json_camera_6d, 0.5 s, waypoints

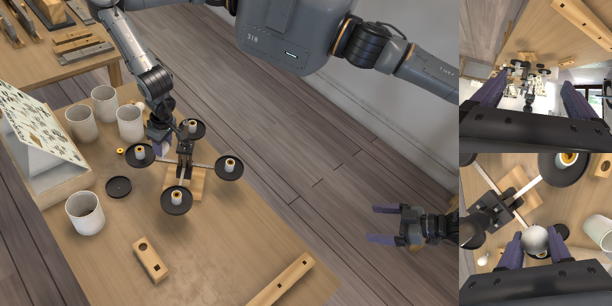R -226 -19 1102, -13 61 78, -48 65 -59, 42. L 416 200 935, -78 7 63, -43 67 -61, 94. Base. Camera 1145, 12 -62 -77
{"right": {"position": [-0.226, -0.019, 1.102], "rotation": [0.868, 0.449, -0.210, -0.479, 0.650, -0.590], "gripper": 0.042}, "left": {"position": [0.416, 0.200, 0.935], "rotation": [0.458, 0.741, 0.492, -0.431, 0.669, -0.606], "gripper": 0.094}, "base": [0.000, 0.000, 0.000]}

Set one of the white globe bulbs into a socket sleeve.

{"right": {"position": [-0.174, 0.080, 1.038], "rotation": [0.984, -0.018, 0.175, 0.122, 0.787, -0.604], "gripper": 0.032}, "left": {"position": [0.416, 0.200, 0.935], "rotation": [0.458, 0.741, 0.491, -0.430, 0.668, -0.607], "gripper": 0.094}, "base": [0.000, 0.000, 0.000]}
